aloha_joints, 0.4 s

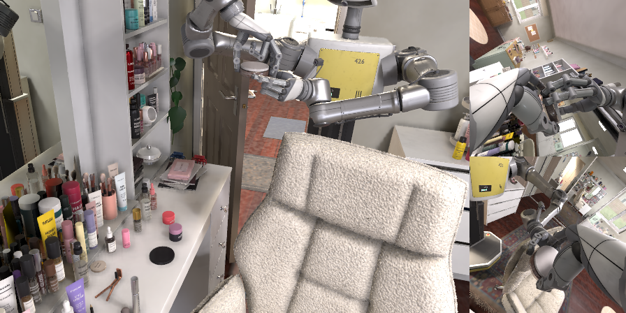R joints 80 69 -32 87 129 -104 -41, 558 -302 634, 0 2 -100, -10 99 2, 74, tips 11 7 134, 26 95 136, 7 98 136, -11 46 60. L joints 93 20 -91 97 -29 -57 -132, 560 -292 625, 9 -94 34, -100 -8 6, 52, tips 11 -6 134, 16 -103 136, 7 -47 80, -11 -44 71. Torso joints 824. Camera 1656 -189 921, -88 -12 -45, -16 98 6
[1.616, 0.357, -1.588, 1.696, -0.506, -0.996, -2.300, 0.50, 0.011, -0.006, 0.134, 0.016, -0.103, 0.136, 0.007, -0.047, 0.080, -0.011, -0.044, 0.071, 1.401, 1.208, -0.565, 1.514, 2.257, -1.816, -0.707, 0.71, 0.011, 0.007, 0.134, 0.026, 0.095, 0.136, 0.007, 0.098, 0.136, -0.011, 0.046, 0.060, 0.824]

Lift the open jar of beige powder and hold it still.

[1.616, 0.358, -1.588, 1.695, -0.506, -0.996, -2.299, 0.32, 0.015, -0.055, 0.123, 0.020, -0.053, 0.129, 0.007, -0.047, 0.075, -0.011, -0.044, 0.066, 1.402, 1.209, -0.565, 1.515, 2.258, -1.817, -0.706, 0.56, 0.014, 0.053, 0.124, 0.023, 0.073, 0.134, 0.007, 0.072, 0.131, -0.011, 0.045, 0.061, 0.824]
